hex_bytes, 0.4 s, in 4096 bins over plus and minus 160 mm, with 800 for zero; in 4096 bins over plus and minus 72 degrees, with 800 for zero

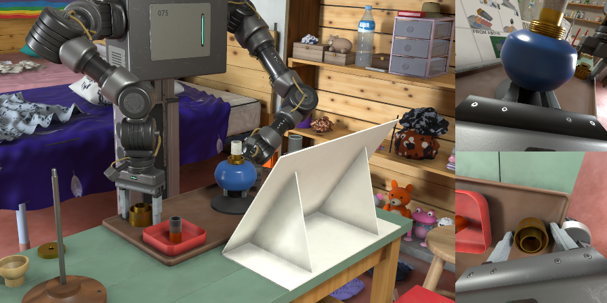R -195 570 1209, 0 100 0, -90 0 43, 76. L 32 549 1325, -18 14 -97, -98 0 18, 36. Camera 592, 1 32 95, 100 -2 0

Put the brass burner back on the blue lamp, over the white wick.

8067FD7FE8018007FAA98800800800800800800CC8
